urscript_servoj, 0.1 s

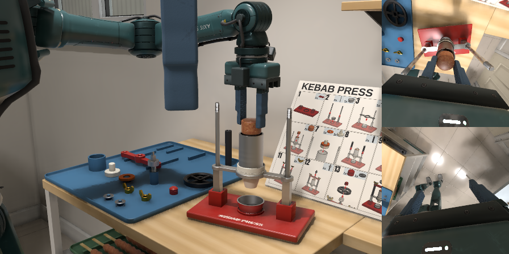R joints -19 122 33 112 -58 88 -145, 378 -325 383, 0 0 -100, 0 -100 0, 110. L joints 79 39 -73 85 -100 99 85, 525 215 224, 0 1 -100, 65 -76 0, 41. Torso joints 478. Base. Camera 376 -652 425, 3 97 -24, 100 -3 -2
servoj([-0.3318, 2.1354, 0.5692, 1.9472, -1.0146, 1.5298, -2.5225]) # right
rq_move(0) # right
servoj([1.3767, 0.6781, -1.2814, 1.4921, -1.7411, 1.7262, 1.4814]) # left
rq_move(161) # left
set_torso([0.478])
set_base([0.000, 0.000, 0.0000])

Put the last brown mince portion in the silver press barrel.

servoj([1.3683, 0.6784, -1.2847, 1.4921, -1.7474, 1.7172, 1.4805]) # left
rq_move(172) # left
set_base([0.000, 0.000, -0.0001])
